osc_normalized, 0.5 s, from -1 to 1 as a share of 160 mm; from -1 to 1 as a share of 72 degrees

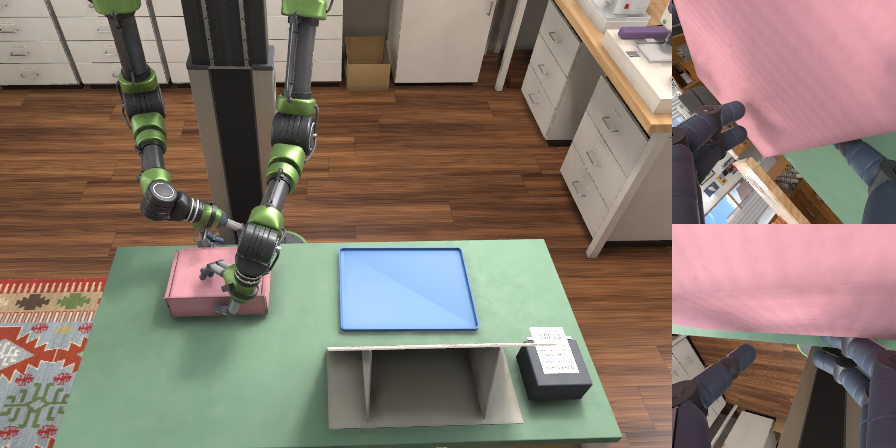R 364 35 886, -14 34 -93, -6 -94 -33, 51, tips 0 -33 145, 12 38 148, -12 32 147. L 561 20 930, -32 -66 -68, 73 29 -63, 66, tips 0 44 145, 12 -41 146, -12 -39 146. Base. Camera 1308 270 1971, -68 4 -74, 4 100 1

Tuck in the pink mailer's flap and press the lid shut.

[0.086, 0.000, 0.131, -0.001, -0.086, 0.004, 0.24, 0.000, 0.000, 0.000, 0.000, -0.034, -0.003, 0.000, 0.000, 0.000, 0.047, -0.015, 0.081, -0.074, 0.176, 0.003, 0.06, 0.000, 0.003, -0.001, 0.000, -0.018, 0.002, 0.000, -0.018, 0.000, 0.000, 0.000, 0.000]
